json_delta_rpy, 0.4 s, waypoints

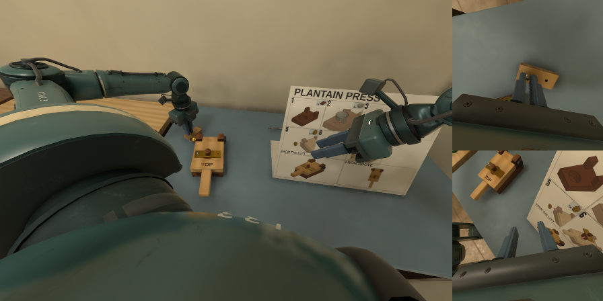R 435 48 188, -6 60 -80, 100 7 -2, 38. L 351 506 36, 1 1 -100, 99 17 1, 9. Base. Head 42 48. Camera 88 53 465, 50 45 -74, 67 -74 0

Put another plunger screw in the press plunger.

{"right": {"position": {"x": 0.1, "y": 0.0, "z": 0.0}}, "left": {"position": {"x": -0.3, "y": -0.4, "z": 6.0}, "grip": 0.00}, "base": {"forward": -0.1, "left": 0.0, "turn_left": 0.0}}
